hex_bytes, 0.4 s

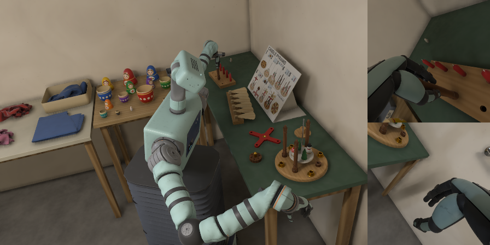R 240 954 726, 0 100 0, 91 0 42, 35, tips 12 15 104, 18 63 106, 4 63 105. L 73 972 1993, -1 100 -2, -24 -2 -97, 11, tips 13 -27 104, 18 -50 105, 3 -51 105. Base. Camera 1897, -9 57 82, 99 16 0

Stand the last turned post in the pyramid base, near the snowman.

80080080080080080090780080080080080080080080080094C92A6747FF7F58EAFFF800800800800800800800800800800800800
